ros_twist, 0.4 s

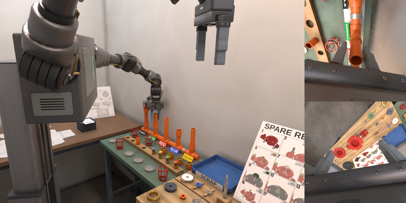R 461 -344 641, 0 0 -100, 0 100 0, 110. L 474 637 152, 0 0 -100, 96 29 0, 40. Base. Camera 268 -837 668, 12 96 -25, 99 -12 1

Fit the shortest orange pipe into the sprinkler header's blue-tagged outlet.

right_twist: {linear: {x: 0.000, y: 0.000, z: 0.000}, angular: {x: 0.00, y: 0.00, z: 0.00}}
right_gripper: {position: 0.110}
left_twist: {linear: {x: 0.000, y: 0.000, z: 0.088}, angular: {x: 0.00, y: 0.00, z: 0.00}}
left_gripper: {position: 0.040}
cmd_vel: {linear: {x: 0.000, y: 0.000}, angular: {z: 0.000}}
